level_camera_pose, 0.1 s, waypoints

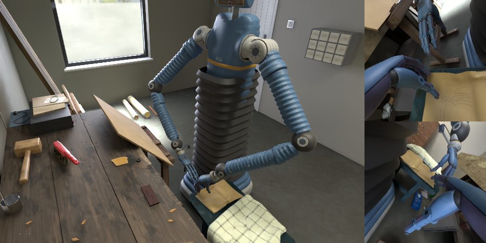R 60 1178 1339, 14 98 -16, 49 -21 -85, 116, tips 16 -20 141, 26 152 119, 4 172 118, -17 156 119. L 160 1154 1153, -1 100 0, 94 1 -33, 50, tips 15 -9 144, 23 -74 142, 6 -74 142, -10 -74 138. Camera 1569, 0 48 88, 100 -1 0
R515795585514598484549479415116t500500500i500500500m500500500r500500500 L540789538499600500594501467050t500500500i500500500m500500500r500500500

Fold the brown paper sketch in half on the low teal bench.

R515794585514597483549478416116r500499500 L539793539499600500594501467050t500501499i499500500m500500499
